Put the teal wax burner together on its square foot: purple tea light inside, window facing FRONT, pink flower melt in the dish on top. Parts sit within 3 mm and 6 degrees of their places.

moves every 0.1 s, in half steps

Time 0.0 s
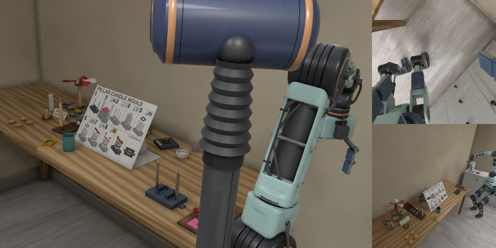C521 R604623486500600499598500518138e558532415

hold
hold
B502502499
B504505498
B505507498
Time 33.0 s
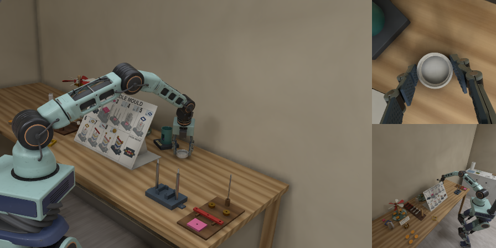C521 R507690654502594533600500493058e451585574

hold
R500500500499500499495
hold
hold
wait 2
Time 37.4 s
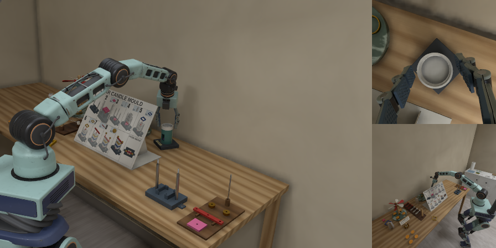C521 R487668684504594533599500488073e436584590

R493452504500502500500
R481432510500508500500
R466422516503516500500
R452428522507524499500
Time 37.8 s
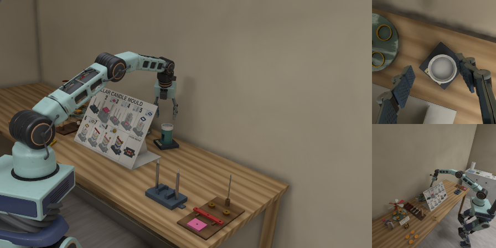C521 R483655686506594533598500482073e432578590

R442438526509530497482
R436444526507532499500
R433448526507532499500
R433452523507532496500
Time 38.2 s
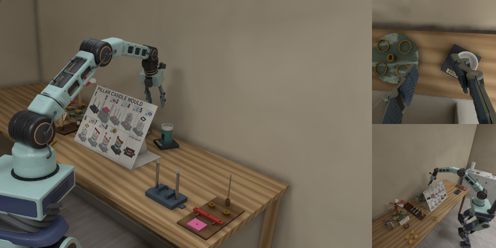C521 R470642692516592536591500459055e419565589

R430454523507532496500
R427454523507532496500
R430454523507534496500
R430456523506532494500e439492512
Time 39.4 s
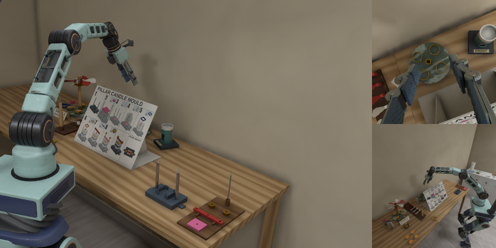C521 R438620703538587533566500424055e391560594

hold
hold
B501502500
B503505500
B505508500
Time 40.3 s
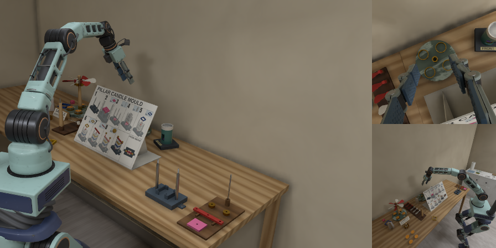C521 R433620707538587533566500425055e386560599

B511520500
B513522500
B514524500
B515526500
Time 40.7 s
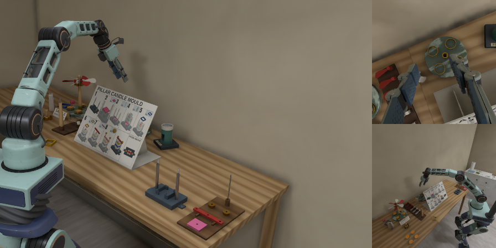C521 R425620715538587533566500425055e378560607

B516528500
B518529500
B519531500
R500500500 B519533500
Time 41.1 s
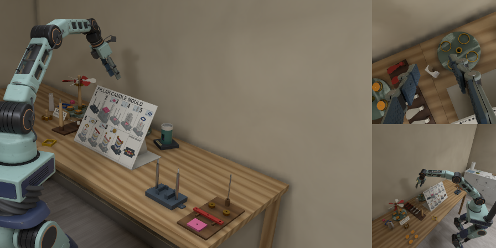C521 R413620727538587533566500425055e367560617

B520534500
B521535500
B522537500
B522538500
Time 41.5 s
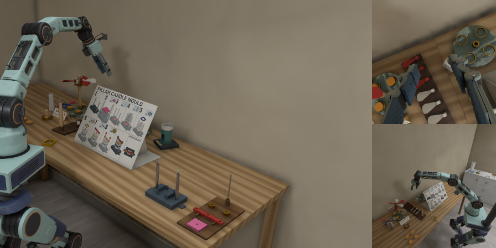C521 R399620739538587533566500425055e354560629

B522538500
B522539500
B523540500
B524540500
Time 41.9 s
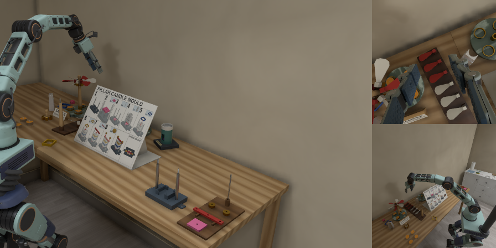C521 R385620752538587533566500425055e340560642

B524540500
B523540500
B523540500
B523539500
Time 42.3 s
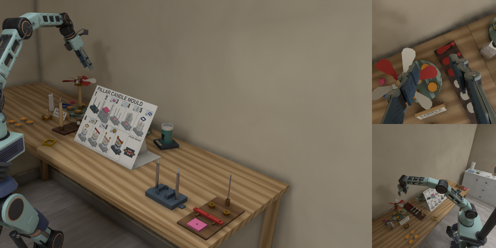C521 R370620766538587533566500425055e325560656

B523539500
B523538500
B522537500
B521536500
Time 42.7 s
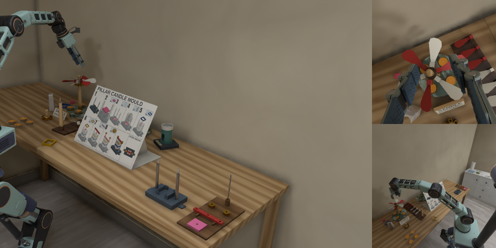C521 R357620778538587533566500425055e311560669

B521536500
B520534501
B519533501
B518531500
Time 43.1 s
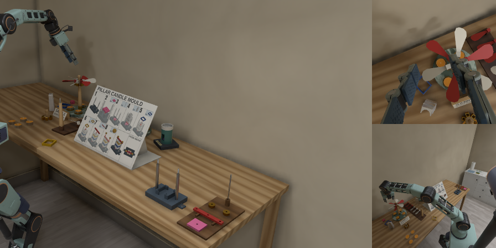C521 R343620791538587533566500425055e298560681

B517530499
B516527500
B515525500
B514523500
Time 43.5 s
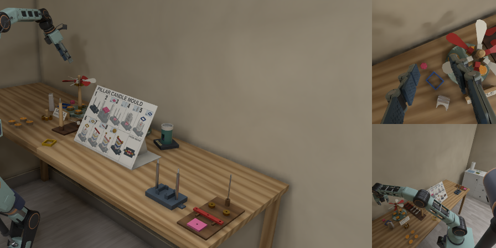C521 R333620800538587533566500425055e287560691

B513522500
B512520500
B510517500
B508515500
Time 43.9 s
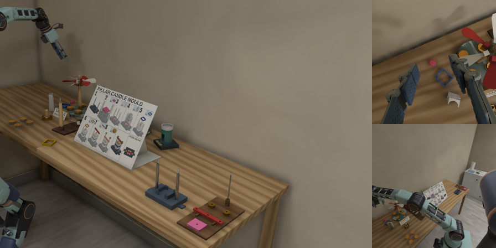C521 R326620807538587533566500425055e280560698

B507512500
B506510500
B505507500
B503505500
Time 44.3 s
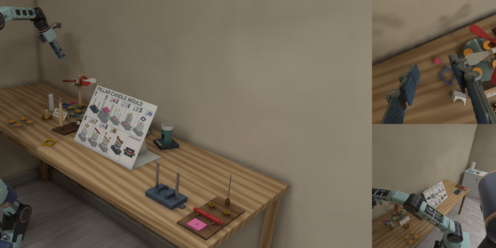C521 R323620810538587533566500425055e276560702

hold
hold
hold
hold
hold
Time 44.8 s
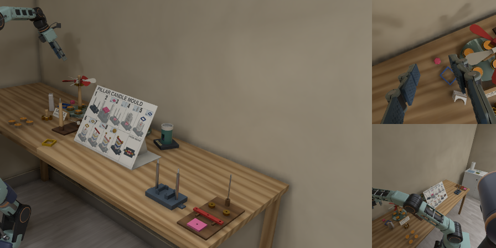C521 R322620810538587533566500425055e275560702

R503516503
R508538509
R512566516
R515584521
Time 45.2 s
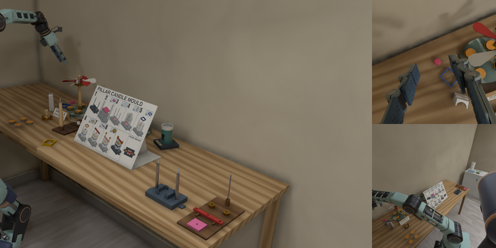C521 R323625811538587533566500425055e276563704

R515596527
R515598530
R517600529499498501500
R517598526
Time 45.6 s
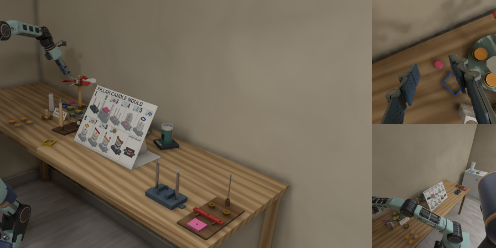C521 R327649818537587532566499425055e279575712

R518598524
R519598520
R520594514
R515584510501500501500
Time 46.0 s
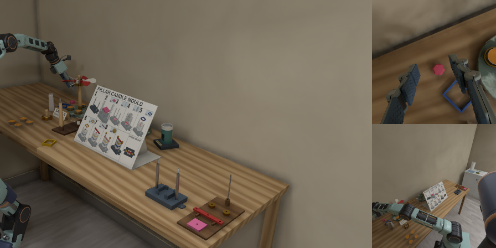C521 R331668822537588532566499425055e282590718

R510562504
R506540503
R501518499
hold
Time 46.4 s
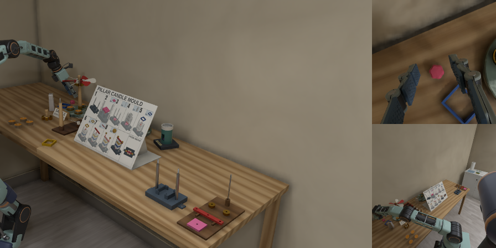C521 R333680823536588532566500425055e284596719

hold
hold
hold
R499510501
R497522503
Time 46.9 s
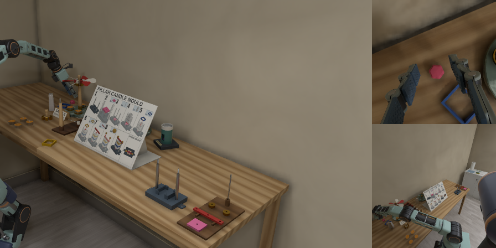C521 R333681823536588532566500425055e284596719

R496532501
R499534501
R500530500
R501520501
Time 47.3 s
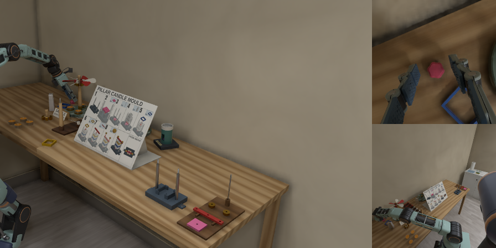C521 R332688823536588532566500425055e283600720

R500508500
hold
hold
R500500500500500500470
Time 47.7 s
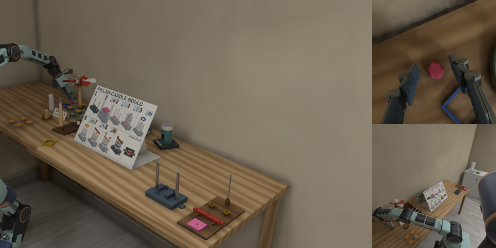C521 R332689823536588532566500425055e283601720

hold
hold
hold
hold
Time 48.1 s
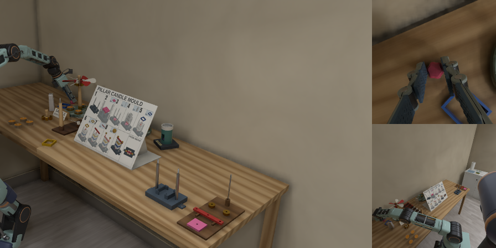C521 R332689823536588532566500425028e283601720

hold
hold
R500500500500500500496
hold
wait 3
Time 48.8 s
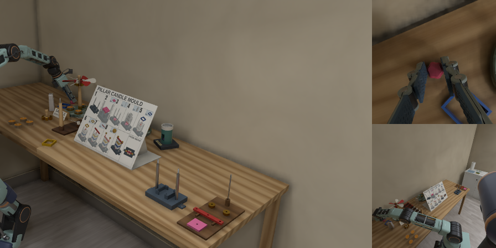C521 R332689823536588532566500425028e283601720

R500480500
R500458500
R500428497
R500406497500502500500
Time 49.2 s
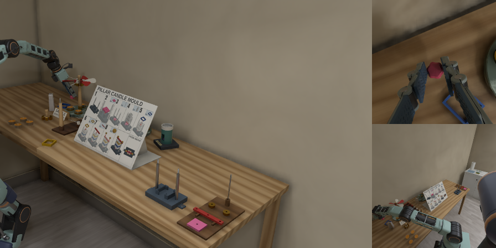C521 R332678823536587532566500425028e283595719

R500394494500504500500
R500394494499506499500
R502394490497508500500
R502394487499510501500
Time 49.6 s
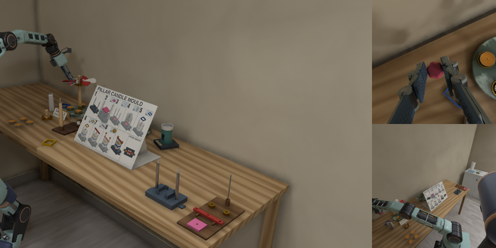C521 R332654821538588530562500422028e282586716

R503396480500512500500
R506396475500512500500
R509398466500512500500
R516404456500512500500
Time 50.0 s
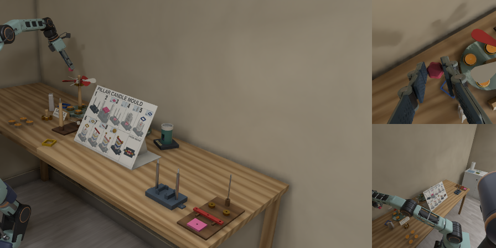C521 R334632815540587527555500416028e282577712

R524418441499512499500
R534434428497514500500
R545454417499514501500
R555476413500512500500
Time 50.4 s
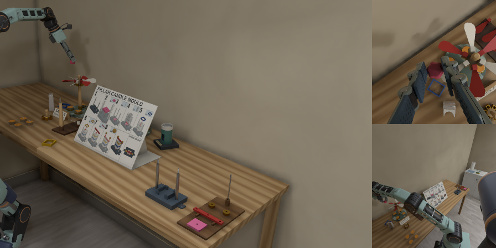C521 R342619799543587523547500412028e281562702

R564492413500512500500
R569502419499514501500
R575510425497514500500
R580512425499512499500
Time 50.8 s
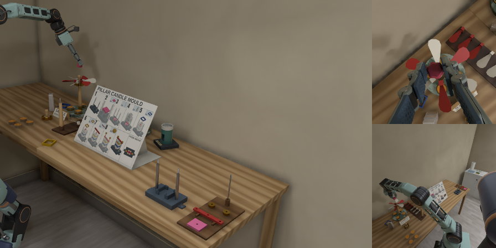C521 R358620781545588518538500407028e284552692

R582510429500512500500
R583512436500512500500
R587514441500512500500
R590514441499514499500
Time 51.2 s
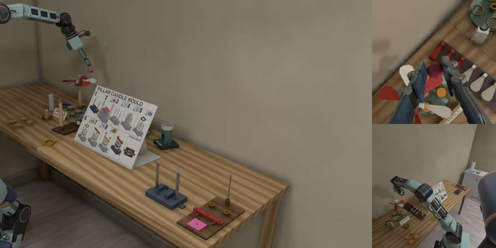C521 R376622766546588514529500404028e290550688

R591512442499514499500
R591516448500512500500
R593520449501512499500
R591522451501512499500
